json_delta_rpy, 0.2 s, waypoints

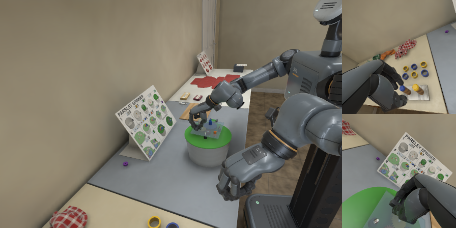R 573 59 175, 4 -1 -100, 96 -27 4, 5, tips 17 35 123, 24 57 124, 6 57 124, -14 43 56. L 475 519 289, -1 -1 -100, -97 -25 1, 23, tips 16 -27 124, 25 -67 125, 6 -67 125, -13 -40 66. Base. Camera 565 835 662, 15 -87 -47, -99 -13 -7

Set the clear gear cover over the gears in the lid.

{"right": {"position": {"x": 0.1, "y": 0.2, "z": -3.2}, "rotation": {"roll": 0.0, "pitch": 0.1, "yaw": 0.0}, "grip": 0.00, "thumb": {"thumb_x": 2.0, "thumb_y": 10.5, "thumb_z": -4.5}, "index": {"index_x": -0.5, "index_y": -6.5, "index_z": -2.5}, "middle": {"middle_x": 0.0, "middle_y": -6.0, "middle_z": -2.5}, "ring": {"ring_x": 0.1, "ring_y": 0.1, "ring_z": 0.0}}, "left": {"position": {"x": -0.1, "y": -0.1, "z": 0.1}, "thumb": {"thumb_x": 0.1, "thumb_y": 0.1, "thumb_z": 0.0}, "index": {"index_x": -0.5, "index_y": -0.1, "index_z": 0.0}, "middle": {"middle_x": 0.0, "middle_y": -0.1, "middle_z": 0.0}, "ring": {"ring_x": -0.2, "ring_y": -0.1, "ring_z": -0.7}}}
